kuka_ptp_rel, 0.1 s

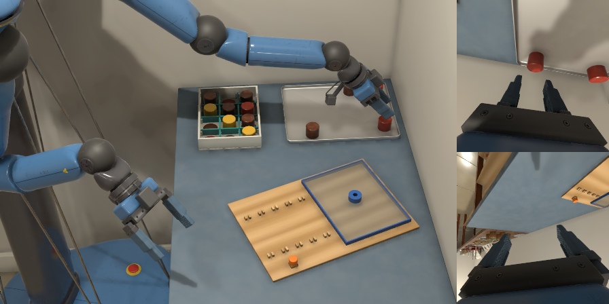R joints 5 -27 145 -12 -70 14, 405 -289 187, 72 -26 -64, 35 94 0, 94. L joints 9 42 44 -5 -46 7, 795 347 77, 62 16 -77, -25 97 0, 45. Torso joints 690. Base. Camera 798 -1248 1358, -20 71 -68, 97 23 -4

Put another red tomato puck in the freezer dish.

L: PTP_REL {A1 0.00, A2 0.31, A3 -1.10, A4 -0.07, A5 0.79, A6 0.09}
